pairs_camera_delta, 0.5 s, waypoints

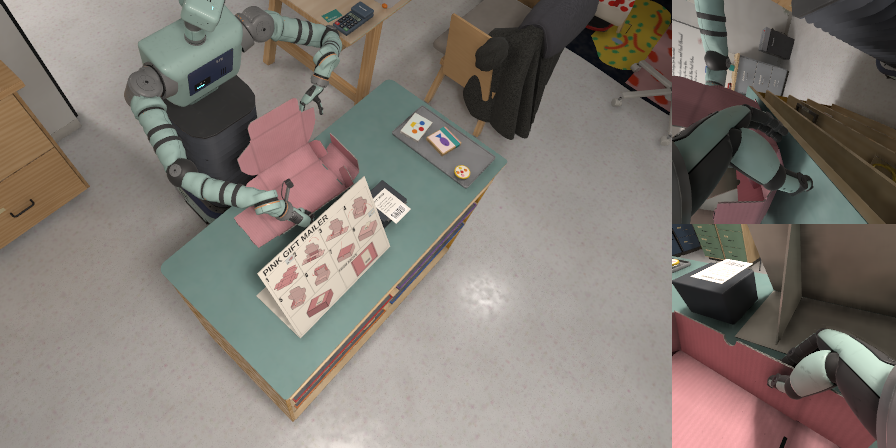R -85 -28 1553, 25 -14 96, 69 72 -8, 0, tips 15 32 104, 18 43 106, 5 41 105. L -84 -390 1715, 19 73 66, 81 -50 32, 58, tips 12 -4 105, 18 -75 105, 4 -75 106. Base. Camera 2239, 5 -46 -89

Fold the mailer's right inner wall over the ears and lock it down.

R: position x=-1 y=+0 z=+0 rotation rx=+0.1 ry=+0.0 rz=+0.0 thumb thumb_x=+2 thumb_y=+25 thumb_z=-13 index index_x=-2 index_y=-16 index_z=-9 middle middle_x=-2 middle_y=-7 middle_z=-4 | L: position x=-58 y=+69 z=-24 rotation rx=-7.4 ry=+6.3 rz=-1.0 grip=+1 thumb thumb_x=+0 thumb_y=+0 thumb_z=+0 index index_x=+0 index_y=+0 index_z=+0 middle middle_x=+0 middle_y=+0 middle_z=+0 | base forward=+0 left=+0 turn_left=+0.0
